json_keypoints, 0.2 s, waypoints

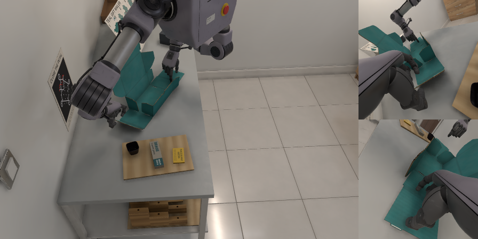R 276 -162 16, 0 0 -100, -23 97 0, 46, tips 15 4 124, 24 88 125, 5 43 73, -11 40 64, -27 38 58. L 179 327 112, 4 -13 -99, -27 95 -14, 22, tips 16 -21 109, 23 -72 110, 5 -44 75, -11 -40 67, -27 -38 60. Base. Camera -653 885 1110, 45 -53 -72, -77 -64 -2
{"right": {"points": [275.9, -161.9, 136.4, 283.4, -194.7, 16.5, 267.9, -130.2, 16.3], "thumb": [15.2, 4.5, 124.2], "index": [24.3, 88.0, 124.7], "middle": [5.0, 43.5, 72.6], "ring": [-11.4, 40.5, 64.4], "little": [-27.2, 38.0, 58.1]}, "left": {"points": [174.1, 343.2, 230.4, 173.5, 347.1, 108.7, 184.7, 307.1, 114.6], "thumb": [15.8, -20.7, 108.9], "index": [23.2, -71.8, 109.6], "middle": [5.0, -43.5, 74.7], "ring": [-11.3, -40.0, 66.5], "little": [-27.0, -37.6, 59.8]}, "base": [0.0, 0.0, 0.000]}

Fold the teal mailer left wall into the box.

{"right": {"points": [273.3, -160.4, 125.6, 281.3, -193.9, 6.2, 266.6, -130.6, 5.1], "thumb": [15.4, 5.7, 124.5], "index": [24.4, 88.0, 125.4], "middle": [5.0, 43.5, 72.0], "ring": [-11.4, 40.4, 64.5], "little": [-27.2, 38.0, 57.5]}, "left": {"points": [173.6, 344.2, 230.4, 173.5, 346.1, 109.0, 183.4, 310.3, 114.2], "thumb": [53.3, -50.0, 107.0], "index": [26.7, -109.2, 114.8], "middle": [5.0, -64.0, 109.8], "ring": [-11.3, -45.5, 90.0], "little": [-27.0, -38.6, 70.3]}}
